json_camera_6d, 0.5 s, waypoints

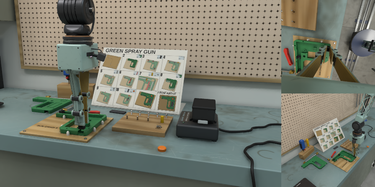R -194 79 842, -1 97 24, -26 23 -94, 13. Camera 349, 1 -97 -24
{"arm": {"position": [-0.194, 0.079, 0.842], "rotation": [0.966, 0.074, -0.249, -0.259, 0.230, -0.938], "gripper": 0.013}}

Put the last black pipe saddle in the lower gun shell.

{"arm": {"position": [-0.194, 0.094, 0.846], "rotation": [0.966, 0.074, -0.249, -0.259, 0.230, -0.938], "gripper": 0.000}}
